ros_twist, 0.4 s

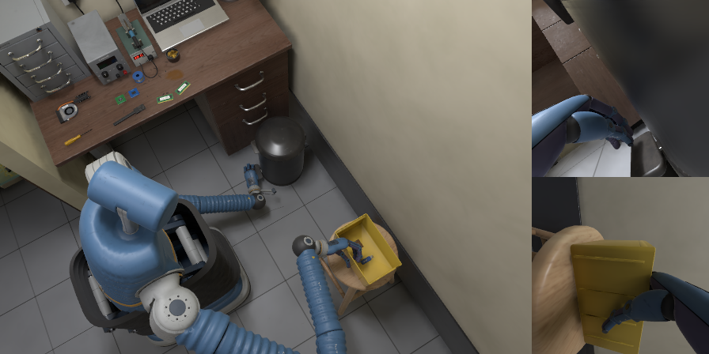R 677 -347 522, 24 -71 -66, 97 18 16, 25, tips 15 23 145, 23 61 142, 6 63 142, -10 62 137. L 588 378 69, 28 62 -73, -5 -75 -66, 0, tips 14 -39 143, 23 -49 142, 6 -49 142, -11 -45 137. Camera 339 -466 2155, 13 34 -93, 87 -49 -6

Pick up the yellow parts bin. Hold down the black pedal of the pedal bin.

right_twist: {linear: {x: 0.000, y: -0.002, z: -0.004}, angular: {x: 0.01, y: 0.00, z: 0.00}}
right_gripper: {position: 0.012}
right_thumb: {thumb_x: 0.000, thumb_y: 0.009, thumb_z: -0.001}
right_index: {index_x: 0.000, index_y: -0.017, index_z: 0.000}
right_middle: {middle_x: 0.000, middle_y: -0.016, middle_z: 0.000}
right_ring: {ring_x: 0.000, ring_y: -0.017, ring_z: 0.000}
left_twist: {linear: {x: 0.002, y: -0.001, z: -0.047}, angular: {x: -0.02, y: 0.00, z: 0.00}}
left_gripper: {position: 0.000}
left_thumb: {thumb_x: 0.002, thumb_y: -0.014, thumb_z: -0.003}
left_index: {index_x: -0.003, index_y: 0.009, index_z: -0.004}
left_middle: {middle_x: 0.000, middle_y: 0.004, middle_z: -0.002}
left_ring: {ring_x: 0.000, ring_y: 0.000, ring_z: 0.000}
